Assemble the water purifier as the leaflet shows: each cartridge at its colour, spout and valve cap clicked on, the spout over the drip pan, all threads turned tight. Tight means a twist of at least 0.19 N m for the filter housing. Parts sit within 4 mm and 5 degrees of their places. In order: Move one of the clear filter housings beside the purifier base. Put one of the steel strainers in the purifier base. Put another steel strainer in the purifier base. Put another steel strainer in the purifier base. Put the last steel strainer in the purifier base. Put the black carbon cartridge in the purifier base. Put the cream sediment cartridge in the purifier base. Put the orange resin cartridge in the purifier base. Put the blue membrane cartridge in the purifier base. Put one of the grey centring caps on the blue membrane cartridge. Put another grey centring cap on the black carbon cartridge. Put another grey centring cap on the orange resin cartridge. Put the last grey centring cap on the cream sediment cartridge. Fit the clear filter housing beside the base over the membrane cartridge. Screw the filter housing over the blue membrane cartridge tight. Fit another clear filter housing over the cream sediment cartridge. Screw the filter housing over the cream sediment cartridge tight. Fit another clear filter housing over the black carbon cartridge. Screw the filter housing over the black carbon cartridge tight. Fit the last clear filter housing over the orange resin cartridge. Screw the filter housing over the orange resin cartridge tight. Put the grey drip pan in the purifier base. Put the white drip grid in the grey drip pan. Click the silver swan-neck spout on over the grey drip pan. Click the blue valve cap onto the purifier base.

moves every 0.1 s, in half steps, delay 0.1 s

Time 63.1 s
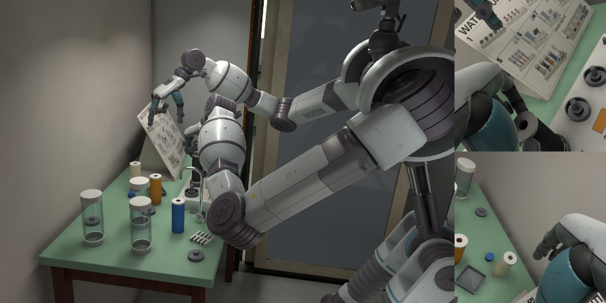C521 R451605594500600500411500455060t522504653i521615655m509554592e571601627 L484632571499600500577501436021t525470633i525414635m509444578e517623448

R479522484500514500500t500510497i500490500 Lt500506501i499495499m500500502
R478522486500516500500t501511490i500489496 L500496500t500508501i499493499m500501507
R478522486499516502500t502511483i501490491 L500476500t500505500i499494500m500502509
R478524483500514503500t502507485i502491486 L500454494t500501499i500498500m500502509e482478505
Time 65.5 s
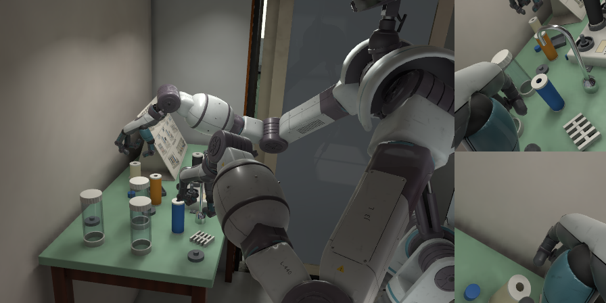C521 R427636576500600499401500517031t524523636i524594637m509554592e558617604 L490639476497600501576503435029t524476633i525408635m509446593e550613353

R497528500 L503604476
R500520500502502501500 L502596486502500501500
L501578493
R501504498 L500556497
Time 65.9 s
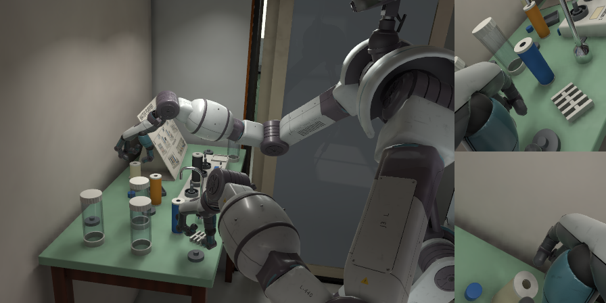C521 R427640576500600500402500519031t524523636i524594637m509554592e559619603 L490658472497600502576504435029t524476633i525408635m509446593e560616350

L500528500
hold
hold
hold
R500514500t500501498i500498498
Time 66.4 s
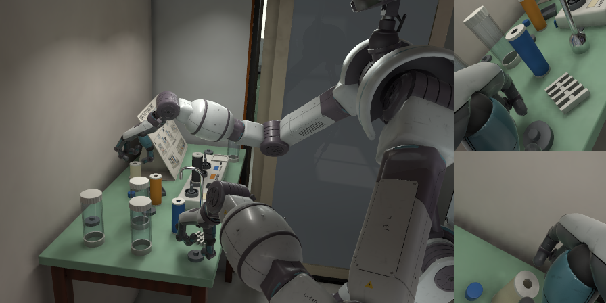C521 R427640576500600500402500519031t524523636i524594637m509554592e559618603 L490662472497600502576504435029t524476633i525408635m509446593e561617350

R498528499501498498500t500505498i501495498
R498534499t500508498i501492498
R500526500t500511499i501490499
R502516501t500499499i500499499 L500500500
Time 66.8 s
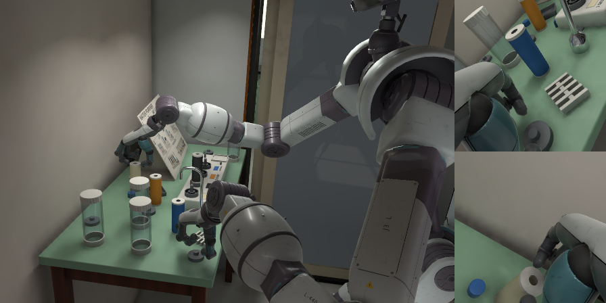C521 R427645576500600500402500518022t524528634i525588635m509554592e560620602 L490662472497600502576504435029t524476633i525408635m509446593e561617350

R500508500t501501499i501497499m500500498
Rt501505498i501493497m500499496
Rt501509497i502490496
Ri501492497m500500496
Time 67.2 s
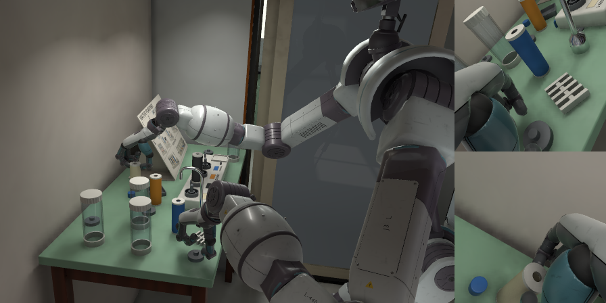C521 R427647576500600500402500518019t525530633i526585634m509554590e560620602 L490662472496600502576504435029t524476633i525408635m509446593e561617350

R500496500t501512497i502488497m500500496
R502476501m500500496
R506454500m500500496
R522430490m500500496
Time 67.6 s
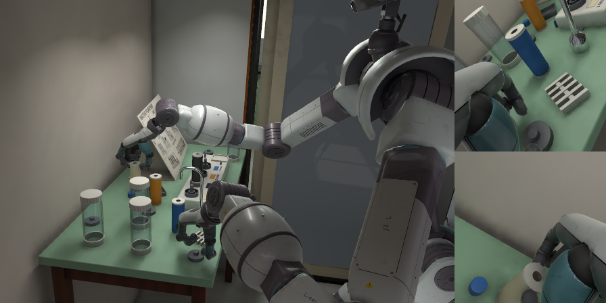C521 R427644576500600500402500518017t525531633i526584635m509553585e559619602 L490662472497600502576504435029t524476633i525408635m509446593e561617350

R543420479498500499500
R566426470m500501497
R581440465
R591458460
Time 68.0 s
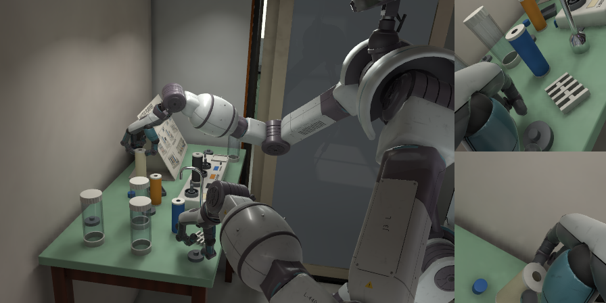C521 R437629572500600500402500518017t525531633i526584635m509554581e563619606 L490662472497600502576504435029t524476633i525408635m509446593e561617350

R596466457i502488495m500501498
R599476457
R599480457e539512519
R599484454500500497500e538512515
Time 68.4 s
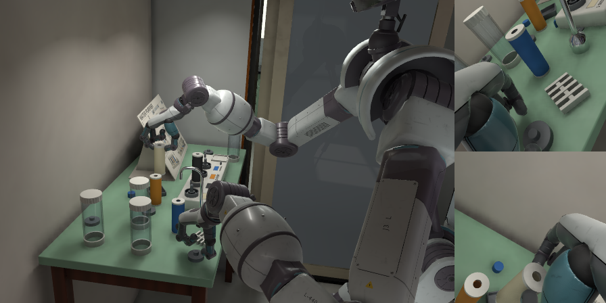C521 R457622563499600500402499518018t525531633i526584635m509555579e572622610 L490662472497600502576504435029t524476633i525408635m509446593e561617350

R599488454e538514512
R594496457
R583510463
R556524475
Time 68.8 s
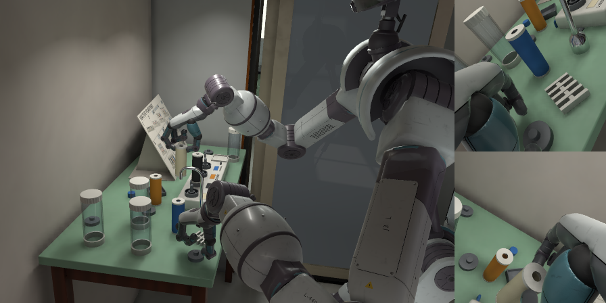C521 R476620555499600500402499519018t525531633i526584635m509555579e581626612 L490662472497600502576504435029t524476633i525408635m509446593e561617350

R529532488
R508524497
R501512498
hold
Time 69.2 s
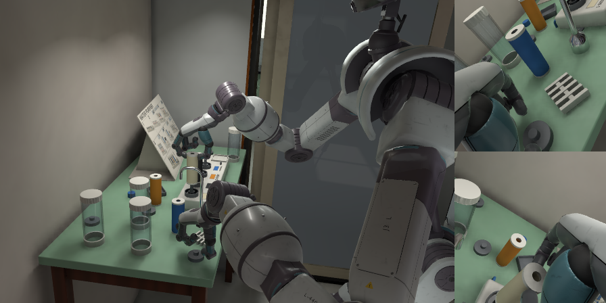C521 R482625552500600500402500519018t525531633i526584635m509555579e585628612 L490662472497600502576504435029t524476633i525408635m509446593e561617350

hold
R503504500
R503510500499500502500
R503516500
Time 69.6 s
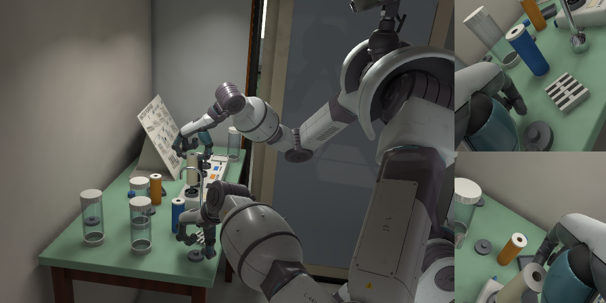C521 R482626552500600500402500518018t525531633i526584635m509555579e585628612 L490662472496600502576504435029t524476633i525408635m509446593e561617350

R502518501
R500520500502500501500
R500520500
R500520500
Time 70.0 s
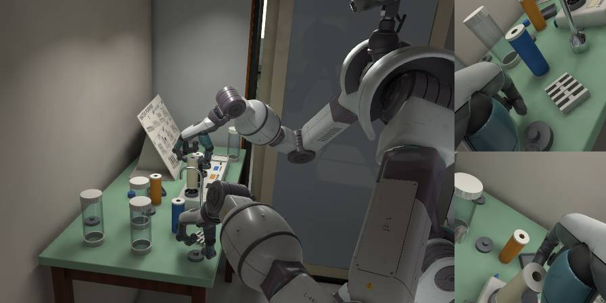C521 R482630552499600500402499518018t525531633i526584635m509555579e588629612 L490662472497600502576504435029t524476633i525408635m509446593e561617350

R500518500
R500514500
R500510500
hold
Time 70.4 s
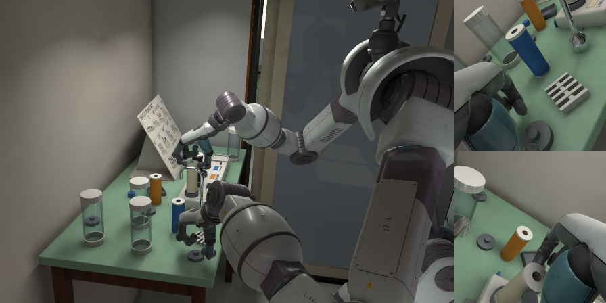C521 R482633552499600500402499518018t525531633i526584635m509555579e590630611 L490662472497600502576504435029t524476633i525408635m509446593e561617350

hold
Rt500508498i501491497
R500500500t500503499i500497499
Rt500499500i501500500
Ri501500500
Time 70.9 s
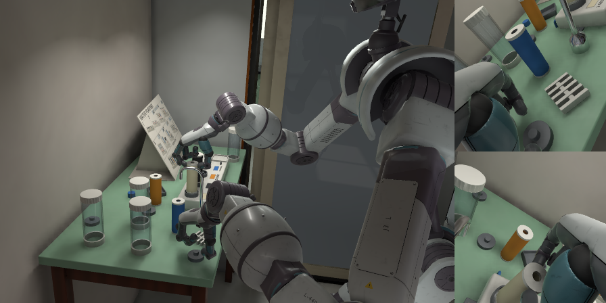C521 R482633552499600500402499518019t525531633i525585635m509555579e590630611 L490662472497600502576504435029t524476633i525408635m509446593e561617350

R500500500t500499500i500500499
Rt500499500i499500500
R500498500t500496500i499502499
R500496500t500492501i499507500m500499504
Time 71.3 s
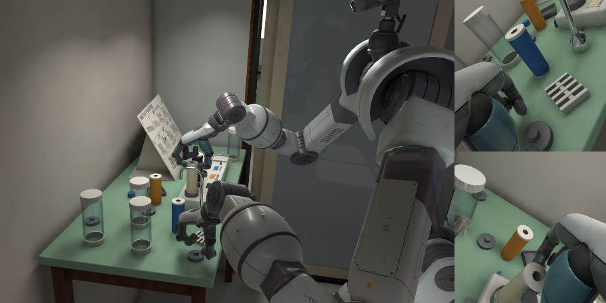C521 R482633552499600500402499518022t525529633i525587635m509555579e590630611 L490662472497600502576504435029t524476633i525408635m509446593e561617350

R500478500t498491503i498509502m500498508
R493462499t499496502i499506503m500498509
R466454497m500500508
R435462496m500501506
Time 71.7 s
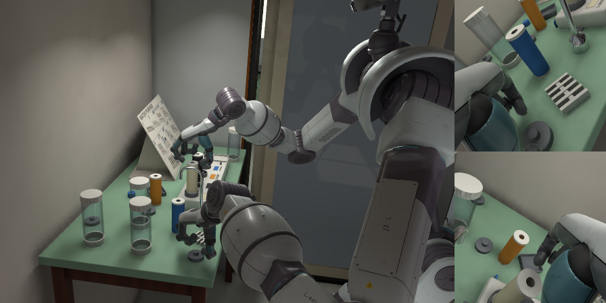C521 R480627552499600500402499518032t523522636i524595637m509553588e584628611 L490662472496600502576504435029t524476633i525408635m509446593e561617350

R410478496500500497500i500499500m500501505
R402496494e427482471
R403516495e440486471
R410532496
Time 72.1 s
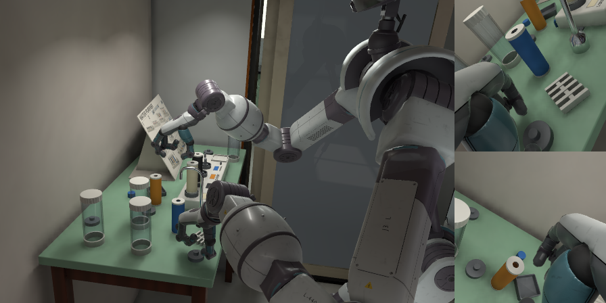C521 R461625551501600500402501518032t524522635i524594637m509554593e569625604 L490662472496600502576504436029t524476633i525408635m509446593e561617350

R435556496
R457566497
R482564500
R493548502
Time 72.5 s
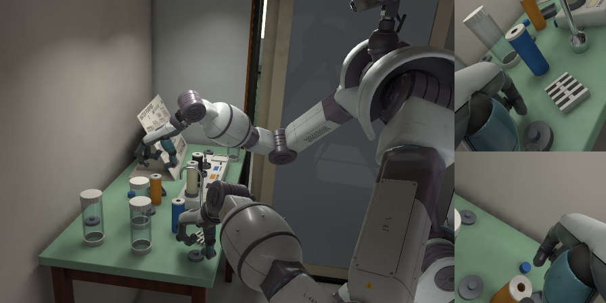C521 R451637550501600500402501518032t524522635i524594637m509554593e567627600 L490662472497600502576504435029t524476633i525408635m509446593e561617350

R502528501
hold
hold
hold
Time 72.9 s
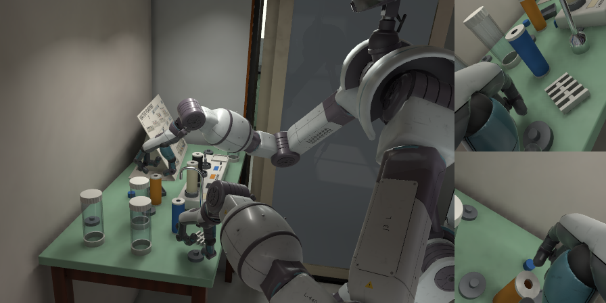C521 R451640550500600500402500518032t524522635i524594637m509554593e569628600 L490662472496600502576504435029t524476633i525408635m509446593e561617350

R499514502t501504498i501497498
R499528502t500507498i501493498
R500534500t500510498i501490498
R500526500t500509499i501494499
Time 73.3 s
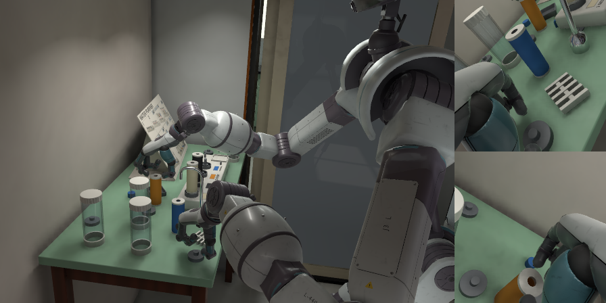C521 R451645550500600500402500519022t524528634i525587635m509554593e570630599 L490662472497600502576504435029t524476633i525408635m509446593e561617350

R500514500i501495500
R500510500t500496501i500498499
R500506500t501500500i501493497m500500497
Rt501505498i502489495m500499496
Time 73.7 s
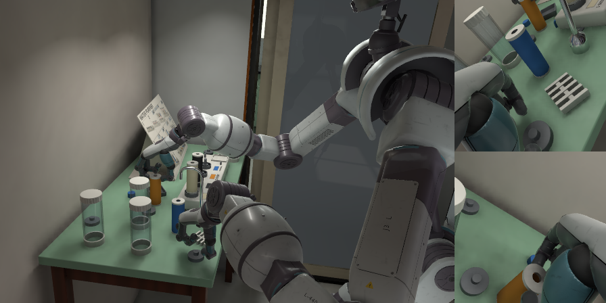C521 R451647550500600500402500519020t524528634i526584634m509554592e571630599 L490662472496600502576504435029t524476633i525408635m509446593e561617350

Rt501509498
R500496500t501513495i502488497m500500496
R502478501m500500496
R504458511m500500496e488482514
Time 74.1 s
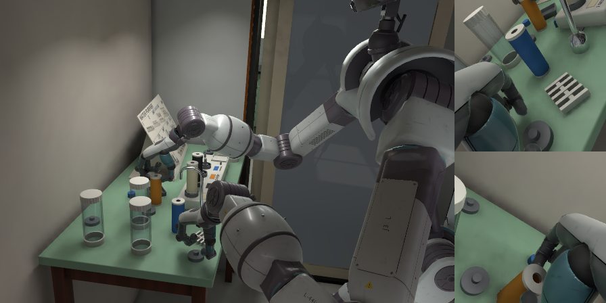C521 R451645550500600500402500518018t524530633i526583635m509554587e571630599 L490662472497600502576504435029t524476633i525408635m509446593e561617350

R508442539i502487496m500500496e496472531
R516440570m500500496e510468546
R521448591e525470556
R526460598m500500497e536472559
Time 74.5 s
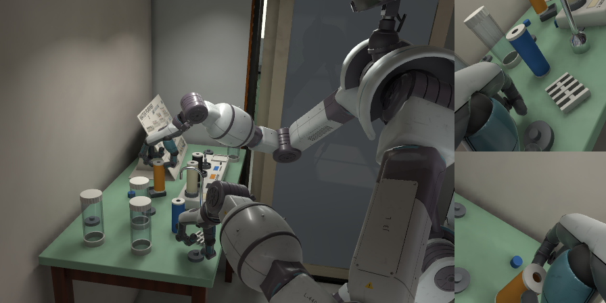C521 R453634563500600500402500518017t524531634i526583635m509554582e573624608 L490662472497600502576504435029t524476633i525408635m509446593e561617350

R535466597e546472559
R547466592t501510496m500501498
R561466583
R573468572
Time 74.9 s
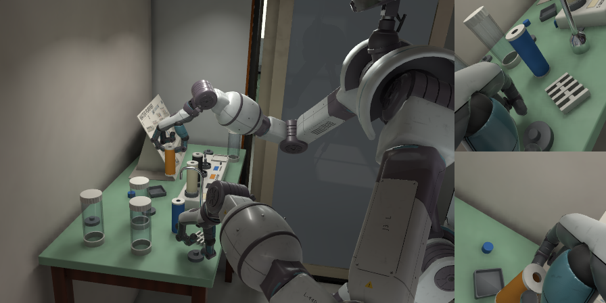C521 R463627582500600500402500518018t524531634i526583635m509554580e584619620 L490662472497600502576504435029t524476633i525408635m509446593e561617350

R585466558i502488496m500501499
R591470548t501509496
R589480541m500501499
R582494534
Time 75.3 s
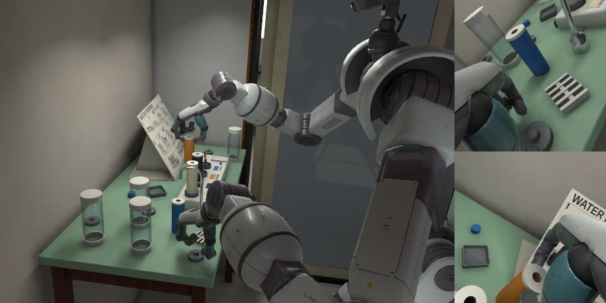C521 R480621592499600500402499518018t525531634i526583636m509556579e602614631 L490662472497600502576504435029t524476633i525408635m509446593e561617350

R555514522
R528528511
R507526504
R499510502500502497500
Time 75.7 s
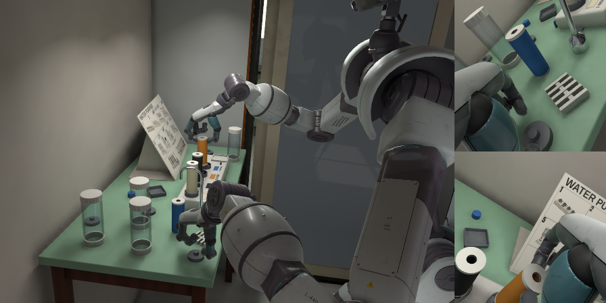C521 R488625596500600500402500518018t525531634i526583636m509556579e612612634 L490662472497600502576504435029t524476633i525408635m509446593e561617350

hold
hold
R502500501502498504500
R502502501502498507500
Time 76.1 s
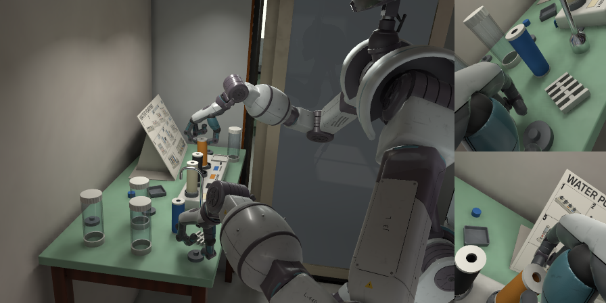C521 R488625596500600500402500519018t525531634i526583636m509556579e612612634 L490662472497600502576504435029t524476633i525408635m509446593e561617350

R503506500502500507500
R501510498
R500516500
R500524500
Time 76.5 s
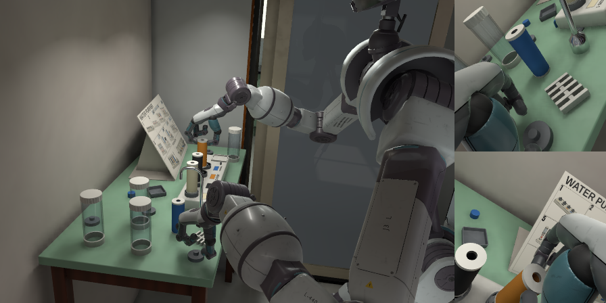C521 R488627596497600501402496519018t525531634i526583636m509556579e615613633 L490662472496600502576504435029t524476633i525408635m509446593e561617350

R500528500
R500528500
R500518500
R500510500
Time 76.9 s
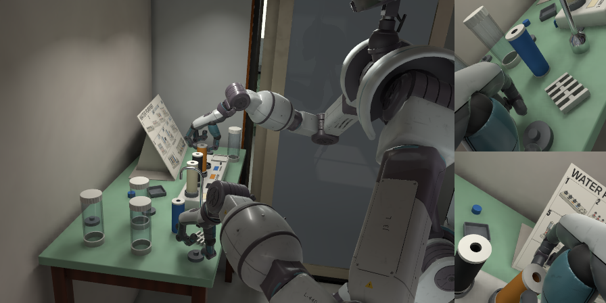C521 R488633596497600501402497519018t525531634i526583636m509556579e617615632 L490662472497600502576504435029t524476633i525408635m509446593e561617350

R500504500
hold
hold
Rt500504498i500494498
R500500500t500500501i500499500
